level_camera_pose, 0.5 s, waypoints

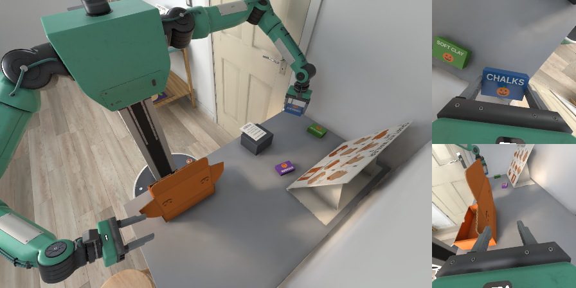R -244 602 198, 76 42 49, 55 0 -84, 59. L 393 696 842, 0 100 -1, -85 1 53, 89. Base. Camera 1557, -4 75 66, 100 5 0
R439651300576542549555500416059 L598674460500600499415501553089 B500500500

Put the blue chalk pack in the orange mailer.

R439651299576542549555500416059 L574666440499600499420500560083
